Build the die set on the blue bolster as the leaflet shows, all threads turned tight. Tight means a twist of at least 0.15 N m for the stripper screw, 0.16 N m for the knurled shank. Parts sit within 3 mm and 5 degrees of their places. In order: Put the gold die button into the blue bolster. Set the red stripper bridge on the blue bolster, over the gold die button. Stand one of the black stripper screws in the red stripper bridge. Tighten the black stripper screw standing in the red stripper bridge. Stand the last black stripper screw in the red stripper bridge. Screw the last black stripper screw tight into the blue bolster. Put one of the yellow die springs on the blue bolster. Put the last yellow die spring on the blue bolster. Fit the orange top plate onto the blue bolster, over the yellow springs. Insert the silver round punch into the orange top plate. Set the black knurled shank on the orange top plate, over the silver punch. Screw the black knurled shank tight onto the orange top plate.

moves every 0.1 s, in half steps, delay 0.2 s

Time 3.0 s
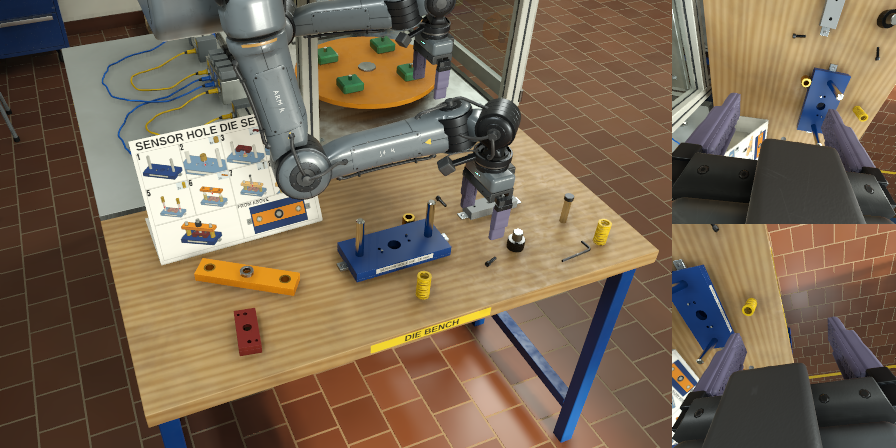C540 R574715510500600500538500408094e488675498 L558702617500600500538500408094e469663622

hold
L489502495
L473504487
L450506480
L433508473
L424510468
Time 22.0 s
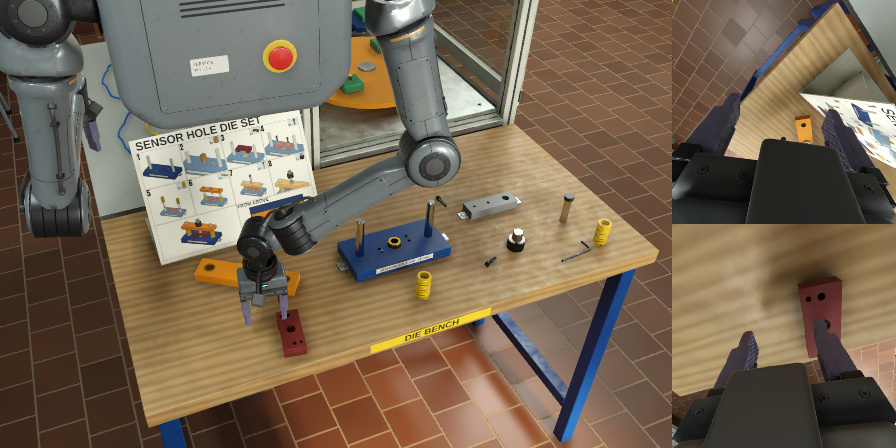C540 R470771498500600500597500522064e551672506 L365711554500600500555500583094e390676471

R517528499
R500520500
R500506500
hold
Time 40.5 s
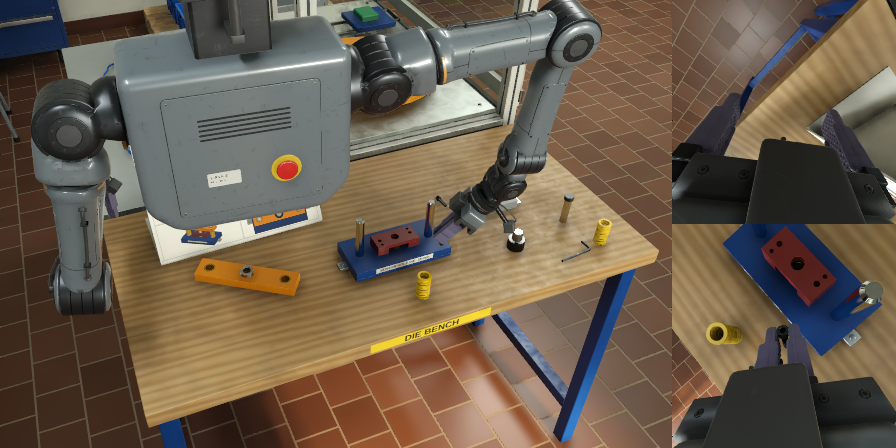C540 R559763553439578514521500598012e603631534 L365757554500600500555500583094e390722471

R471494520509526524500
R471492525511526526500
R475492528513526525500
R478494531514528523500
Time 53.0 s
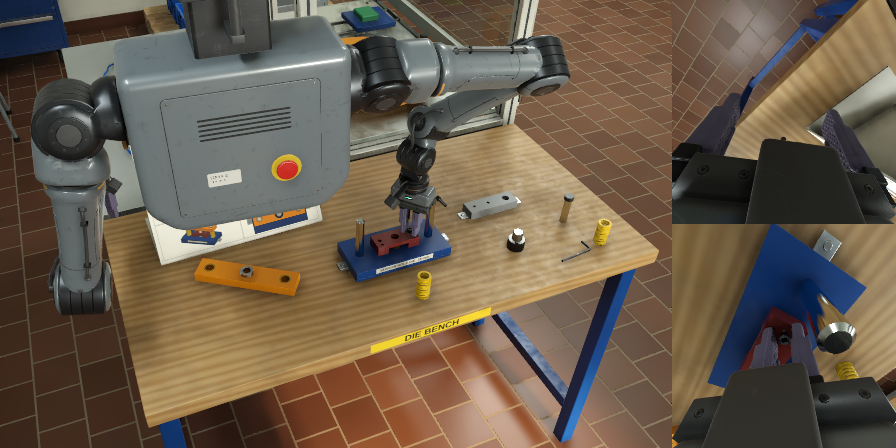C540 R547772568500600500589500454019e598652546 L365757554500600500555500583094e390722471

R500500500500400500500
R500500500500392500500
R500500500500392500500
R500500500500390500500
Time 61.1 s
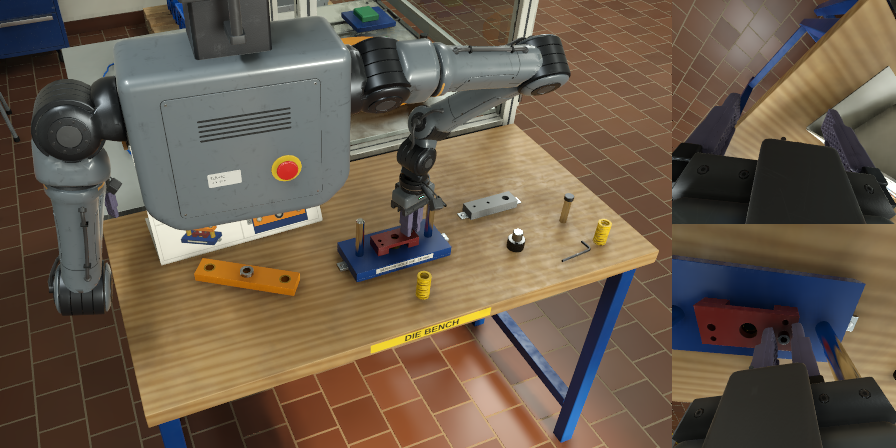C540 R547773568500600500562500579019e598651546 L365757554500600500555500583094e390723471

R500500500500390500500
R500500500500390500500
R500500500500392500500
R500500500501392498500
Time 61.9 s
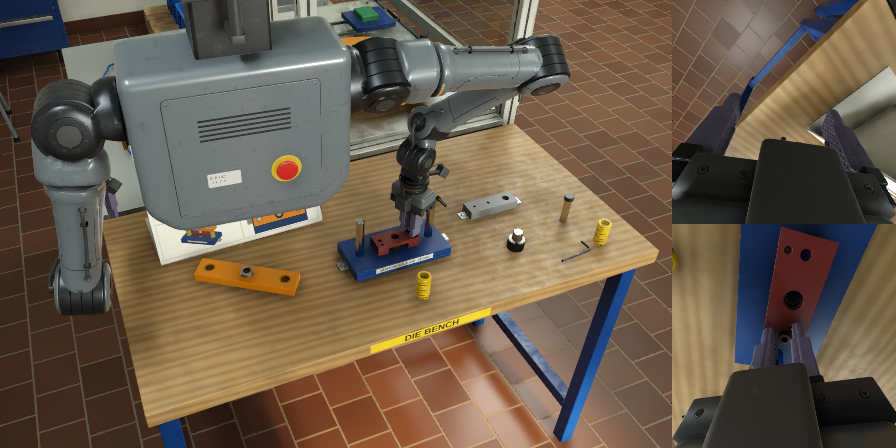C540 R547773568500600500415500553019e598651546 L365757554500600500555500583094e390723471

R500500500500392500500e499496504
R500500500500390500500
R499498502500390500500
R501500498498392499500
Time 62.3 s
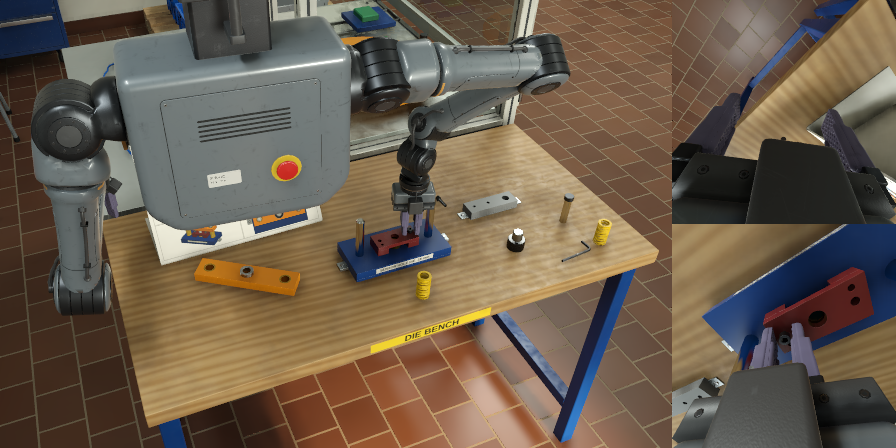C540 R547773569500600500404500472019e598651546 L365757554500600500555500583094e390722471

R500500500500392500500
R500500500500390500500
R500500500500390500500
R500500500500392500500
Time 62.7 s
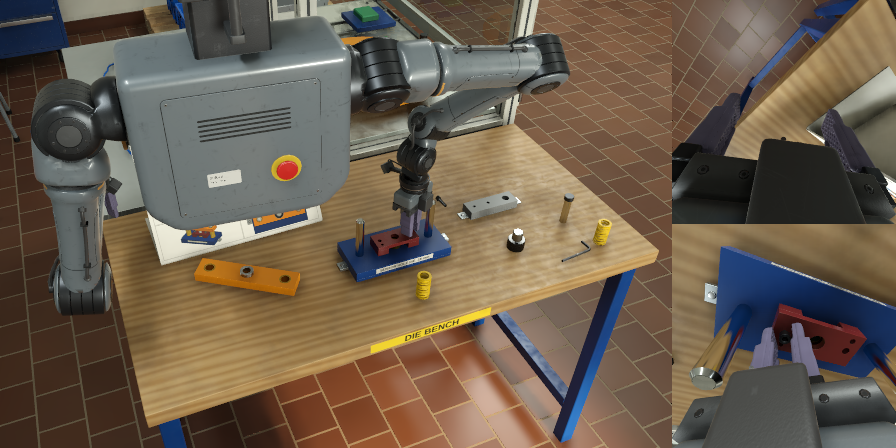C540 R547772568500600500456500410019e598651546 L365757554500600500555500583094e390722471

R500500500500398500500
R500500500500436500500
hold
hold
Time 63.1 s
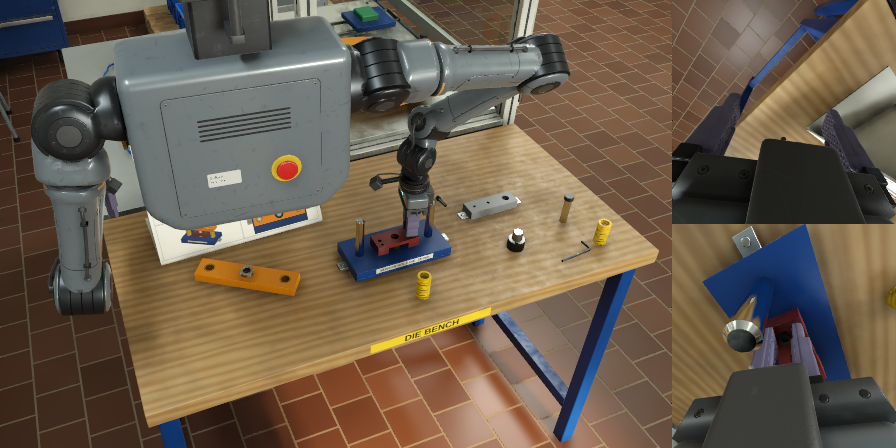C540 R547773568500600500523500403019e598651546 L365757554500600500555500583094e390722471

R500500500500500500500
R500500500500500500481
hold
hold
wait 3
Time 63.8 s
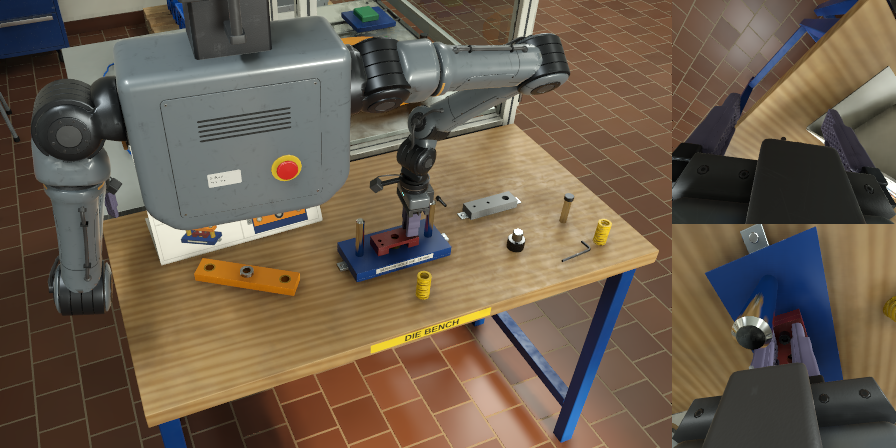C540 R547773568500600500524500403013e598651546 L365757554500600500555500583094e390722471

R500500500500526500500
R500500500500570500500
R500500500500598500500
R500500500500606500500
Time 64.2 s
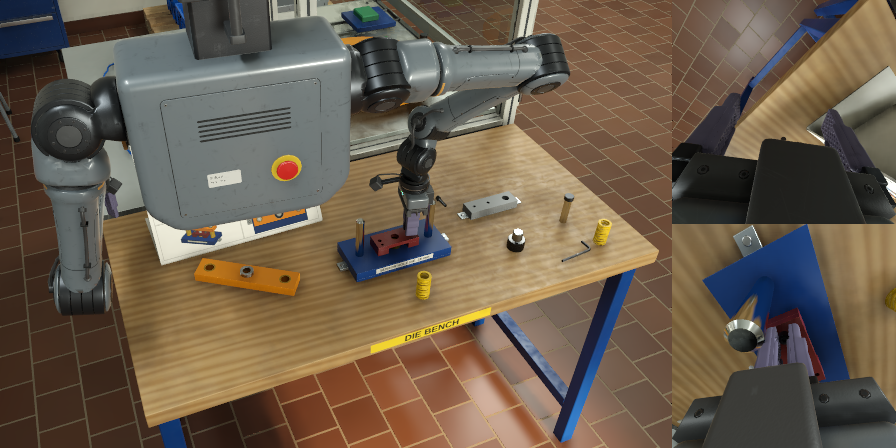C540 R547773568500600500499500400012e598651546 L365757554500600500555500583094e390722471

R500500500500608500500
R500500500500610500500
R500500500500610500500
R500498500500610500500e499496504
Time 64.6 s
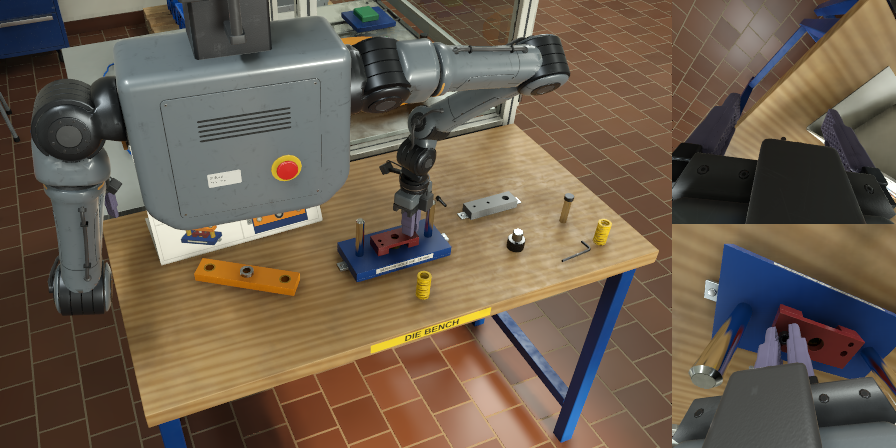C540 R547773568500600500433500425012e598651546 L365757554500600500555500583094e390722471

R500498500500610500500
R500498500500610500500
R500498500500608500500
R500498500500608500500
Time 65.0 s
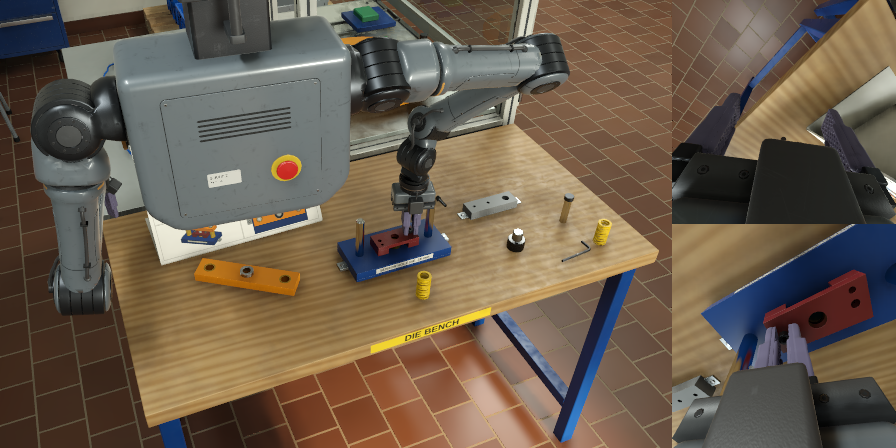C540 R547773568500600500401500511012e598651546 L365757554500600500555500583094e390722471

R500498500500610500500
R500498500500610500500
R500498500500608500500
R502498501500608500500
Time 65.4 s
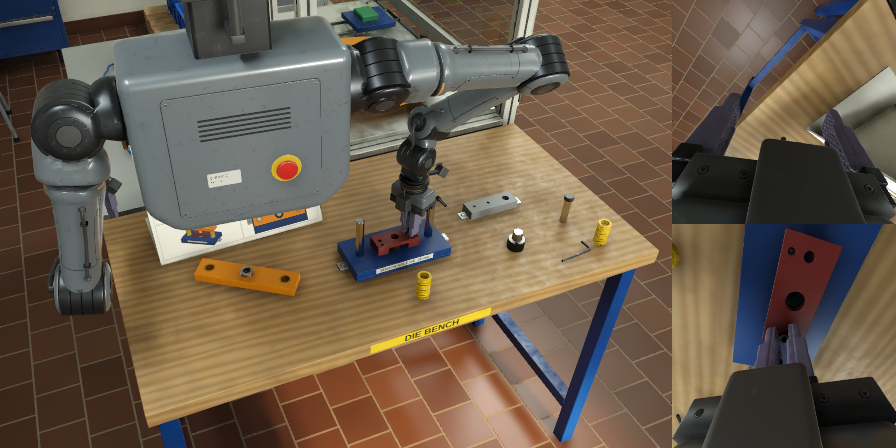C540 R547773568500600500441500581012e598651546 L365757554500600500555500583094e390722471

R502498501500610500500
R502498501500610500500
R502498501500610500500
R500498500500608500500
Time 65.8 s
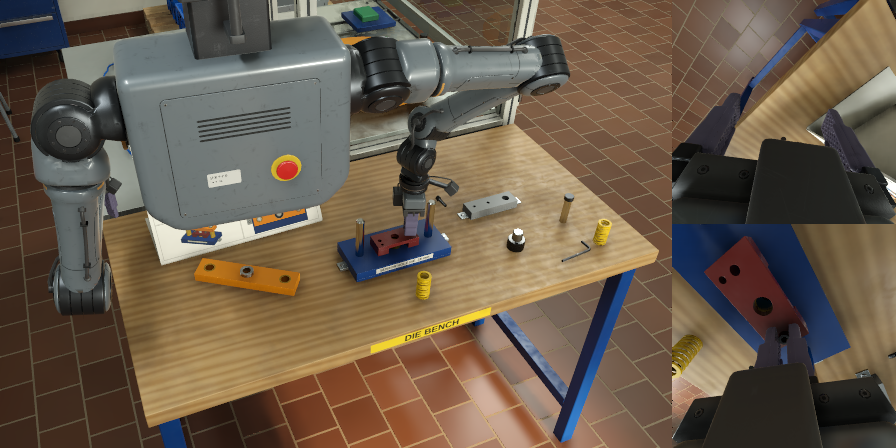C540 R547773568500600500521500598012e598651546 L365757554500600500555500583094e390722471

R500498500500608500500
R500498500500610500500
R500498500500610500500
R500498500500608500500
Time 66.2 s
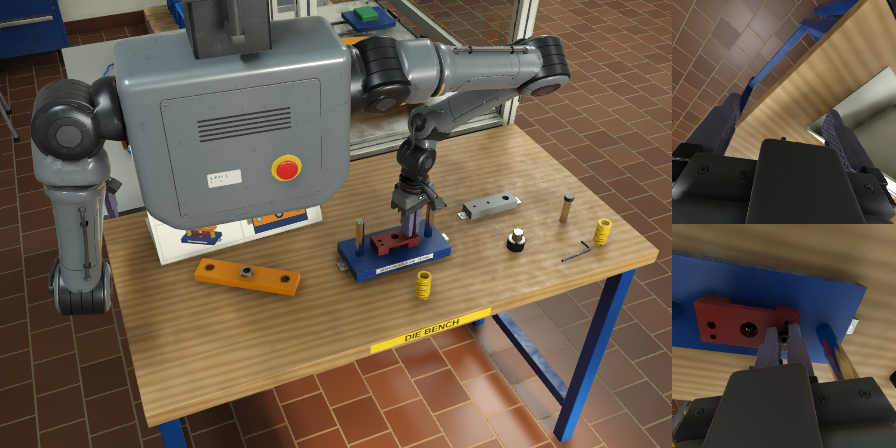C540 R547773568500600500586500550012e598652546 L365757554500600500555500583094e390722471

R500498500500608500500
R500498500500610500500e499496504
R500498500500584500500
R500498500500540500500
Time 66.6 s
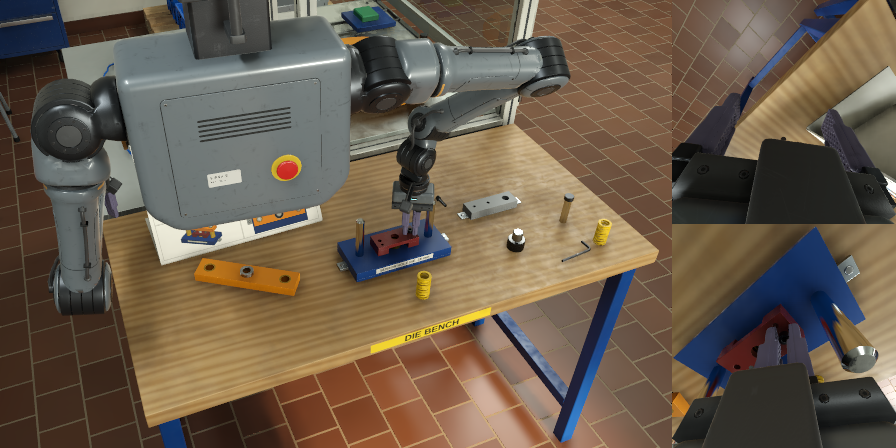C540 R547773568500600500595500470012e598652546 L365757554500600500555500583094e390722471

hold
hold
R500498500500500500510
R500498500500500500507
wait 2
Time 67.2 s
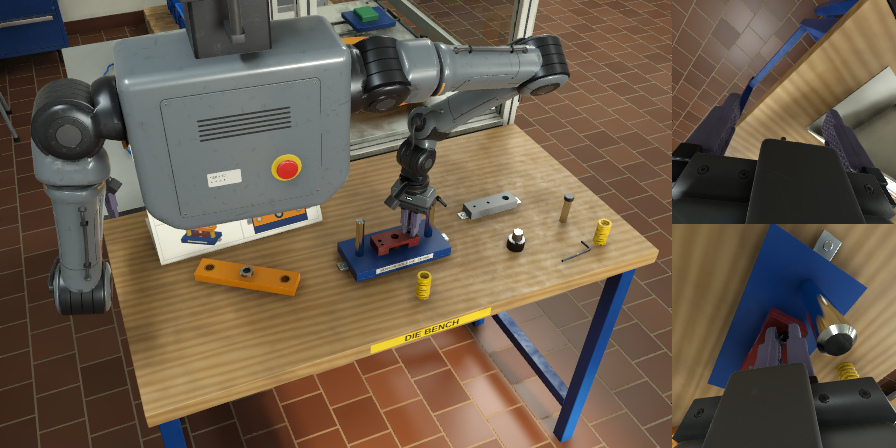C540 R547773568500600500588500453012e598651546 L365757554500600500555500583094e390722471

hold
hold
R500500500500492500500
R500500500500454500500
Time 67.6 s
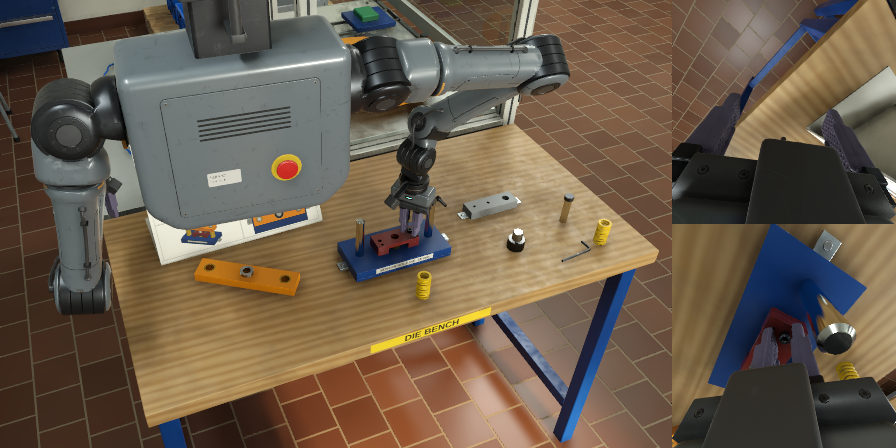C540 R547773569500600500588500453019e598651546 L365757554500600500555500583094e390722471

R500500500500412500500
R500500500500394500500
R500500500500392500500
R500500500500392500500
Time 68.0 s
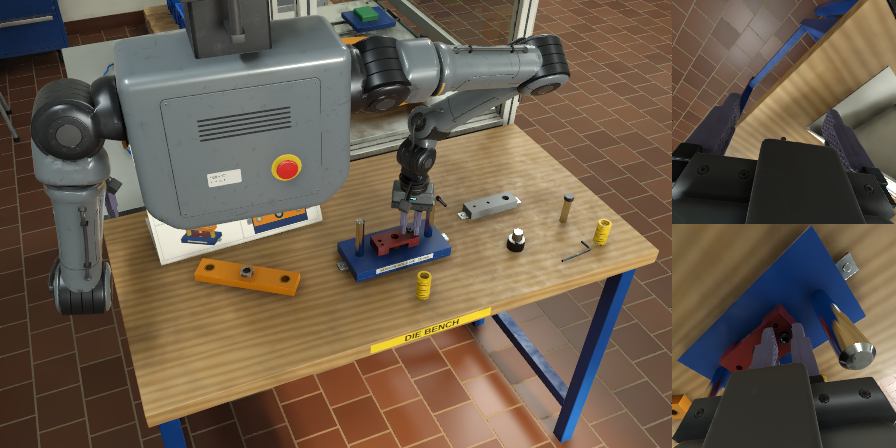C540 R547773569500600500600500507019e598651546 L365757554500600500555500583094e390722471

R500500500500390500500
R500500500500390500500
R500500500501390498500
R500500500501390498500
